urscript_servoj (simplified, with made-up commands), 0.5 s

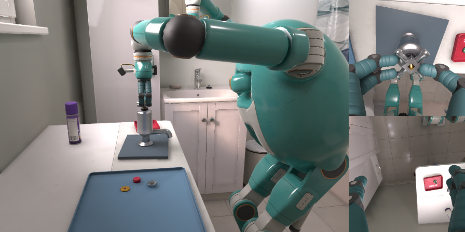R joints -57 105 122 124 -53 111 142, 275 -343 329, 0 0 -100, 0 100 0, 126, tips 0 -75 146, 12 74 147, -12 74 147. L joints 114 45 -73 96 -83 92 -11, 490 31 156, 0 -1 -100, 5 -100 1, 30, tips 0 26 130, 12 -20 131, -12 -22 131. Torso joints 401. Base. Camera 469 931 374, -8 -96 -28, -100 9 0
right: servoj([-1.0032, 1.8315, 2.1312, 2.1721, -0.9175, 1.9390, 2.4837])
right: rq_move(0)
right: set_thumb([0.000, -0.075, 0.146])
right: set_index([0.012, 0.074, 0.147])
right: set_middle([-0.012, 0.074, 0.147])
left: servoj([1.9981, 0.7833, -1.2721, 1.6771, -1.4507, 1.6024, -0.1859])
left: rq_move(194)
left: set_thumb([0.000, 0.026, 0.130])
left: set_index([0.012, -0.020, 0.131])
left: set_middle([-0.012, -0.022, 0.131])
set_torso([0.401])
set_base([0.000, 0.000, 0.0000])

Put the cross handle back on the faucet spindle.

left: servoj([1.9885, 0.7817, -1.2767, 1.6809, -1.4607, 1.5937, -0.1839])
left: rq_move(190)
left: set_thumb([0.000, 0.028, 0.130])
left: set_index([0.012, -0.022, 0.131])
left: set_middle([-0.012, -0.024, 0.131])
